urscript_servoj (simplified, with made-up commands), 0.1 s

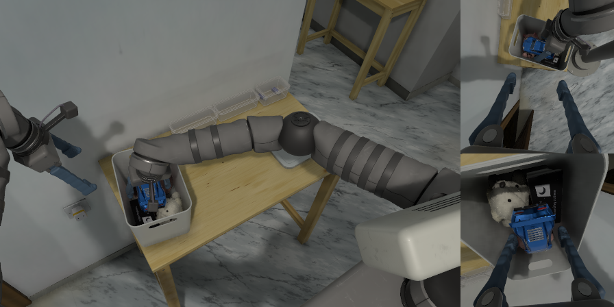R joints 83 -11 -97 56 -137 88 -122, 624 156 131, 33 2 -94, 20 98 9, 92. L joints 90 49 -73 76 -116 113 -102, 622 297 327, 7 -34 -94, -99 5 -9, 95. Camera 63 284 993, 50 -36 -79, -55 -84 4
right: servoj([1.4422, -0.1913, -1.6882, 0.9841, -2.3915, 1.5367, -2.1239])
right: rq_move(65)
left: servoj([1.5628, 0.8548, -1.2801, 1.3319, -2.0208, 1.9776, -1.7751])
left: rq_move(60)

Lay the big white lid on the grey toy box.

right: servoj([1.4544, -0.1886, -1.6848, 0.9920, -2.3865, 1.5471, -2.1269])
right: rq_move(64)
